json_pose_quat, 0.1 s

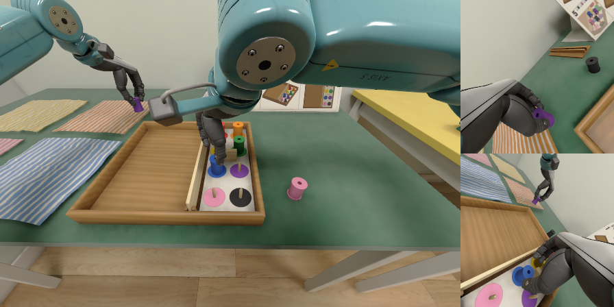R 542 34 866, 0 0 -100, 90 43 -1, 47, tips 15 16 125, 21 78 126, 4 78 125. L 780 299 871, 0 0 -100, -99 15 0, 19, tips 17 -28 124, 21 -62 125, 3 -63 126. Base. Head 0 42. Camera 303 0 1068, 74 0 -67, 0 -100 0
{"right": {"position": [0.542, 0.034, 0.866], "rotation": [0.001, -0.536, -0.844, 0.003], "gripper": 0.047, "thumb": [0.015, 0.016, 0.125], "index": [0.021, 0.078, 0.126], "middle": [0.004, 0.078, 0.125]}, "left": {"position": [0.780, 0.299, 0.871], "rotation": [0.002, 0.654, -0.757, 0.000], "gripper": 0.019, "thumb": [0.017, -0.028, 0.124], "index": [0.021, -0.062, 0.125], "middle": [0.003, -0.063, 0.126]}, "base": [0.000, 0.000, 0.000], "head": [0.000, 0.732]}

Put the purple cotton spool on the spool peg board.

{"right": {"position": [0.538, 0.023, 0.882], "rotation": [0.001, -0.532, -0.846, 0.003], "thumb": [0.015, 0.015, 0.125]}, "left": {"position": [0.763, 0.277, 0.890], "rotation": [0.002, 0.645, -0.764, 0.000], "gripper": 0.005, "thumb": [0.015, -0.035, 0.123], "index": [0.020, -0.060, 0.124], "middle": [0.004, -0.057, 0.123]}}
